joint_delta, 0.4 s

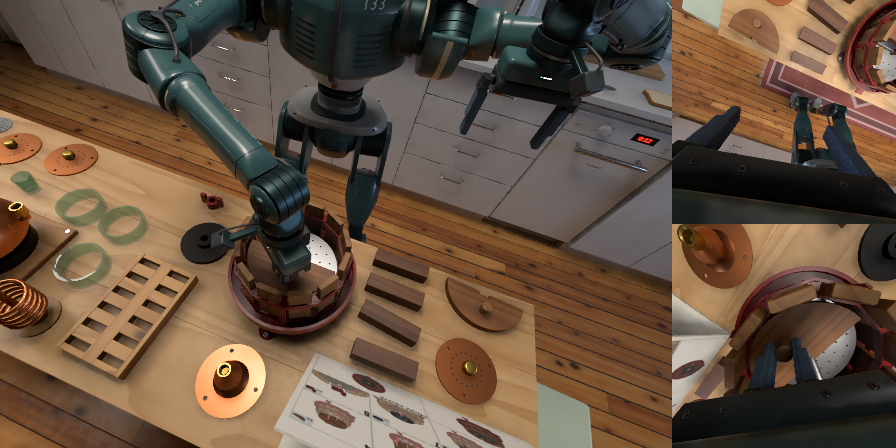R joints 93 4 -105 63 -82 79 -77, 538 0 138, 0 -2 -100, -72 -69 1, 21. L joints 138 75 -107 123 -63 108 -129, 316 315 359, 0 0 -100, 0 -100 0, 110. Torso joints 420. Base. Camera 796 91 653, -60 -2 -80, -18 98 11

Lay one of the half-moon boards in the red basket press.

R471494488487484475497479 B500500500
